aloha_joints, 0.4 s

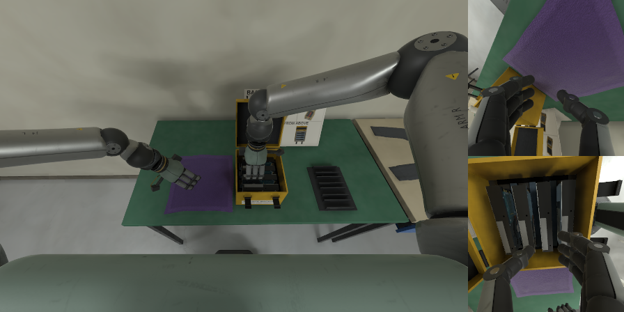R joints 101 18 -119 104 -63 6 -6, 471 -76 969, -3 -1 -100, -100 -1 3, 39, tips 0 -29 145, 23 28 147, 0 28 147, -23 28 147. L joints 93 60 -123 119 -35 -4 6, 451 177 937, 15 -45 -88, 73 65 -21, 36, tips 0 27 144, 23 -27 146, 0 -27 146, -23 -28 146. Torso joints 840. Base. Head 0 55. Camera 127 0 1556, 57 0 -82, 0 -100 0
[1.615, 1.048, -2.145, 2.082, -0.612, -0.076, 0.105, 0.29, 0.000, 0.027, 0.144, 0.023, -0.027, 0.146, 0.000, -0.027, 0.146, -0.023, -0.028, 0.146, 1.770, 0.313, -2.079, 1.820, -1.105, 0.107, -0.107, 0.31, 0.000, -0.029, 0.145, 0.023, 0.028, 0.147, 0.000, 0.028, 0.147, -0.023, 0.028, 0.147, 0.840, 0.000, 0.000, 0.000, 0.000, 0.960]

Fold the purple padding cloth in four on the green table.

[1.651, 0.890, -2.156, 1.935, -0.834, -0.071, -0.218, 0.32, 0.000, 0.029, 0.145, 0.023, -0.028, 0.147, 0.000, -0.027, 0.147, -0.023, -0.028, 0.146, 1.706, 0.040, -2.025, 1.576, -1.126, 0.134, -0.049, 0.32, 0.000, -0.030, 0.145, 0.023, 0.028, 0.147, 0.000, 0.027, 0.147, -0.023, 0.028, 0.147, 0.838, 0.000, 0.000, 0.000, 0.000, 0.960]
